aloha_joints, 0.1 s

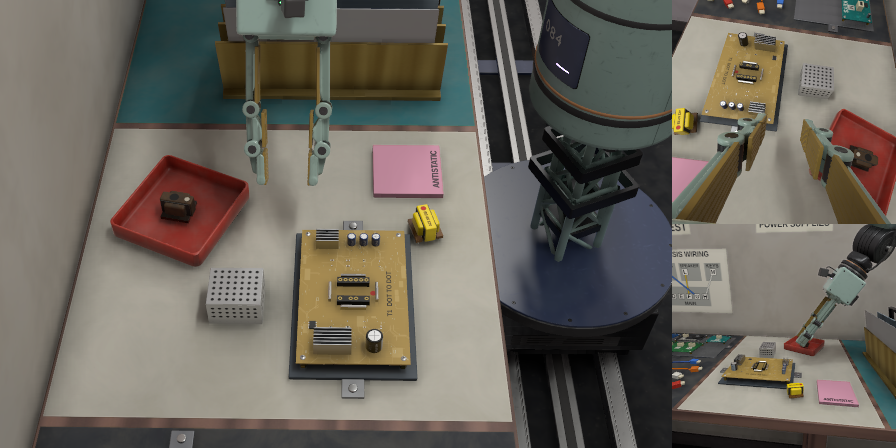R joints -6 34 124 84 28 42, 724 234 109, 23 50 -84, 91 -41 1, 51. Torso joints 155. Base. Camera 993 1016 941, -26 -60 -75, -92 39 0
[-0.107, 0.601, 2.161, 1.464, 0.491, 0.729, 0.29, 0.155, 0.000, 0.000, 0.000]

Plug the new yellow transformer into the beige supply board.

[-0.138, 0.584, 2.218, 1.465, 0.516, 0.673, 0.29, 0.155, 0.000, 0.000, 0.000]
